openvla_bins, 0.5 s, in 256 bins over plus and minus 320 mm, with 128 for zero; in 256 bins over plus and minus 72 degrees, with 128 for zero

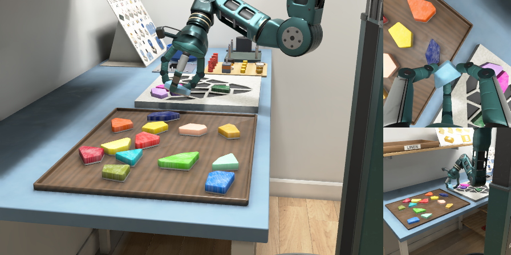R -42 -115 1285, -36 87 33, 11 -31 94, 45, tips 0 -30 153, 26 15 152, -27 16 153. Base. Camera 395, 0 -95 -32

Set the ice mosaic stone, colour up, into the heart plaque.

152 122 166 102 208 129 51 128 128 128 128 128 128 128 128 128 128 128 128
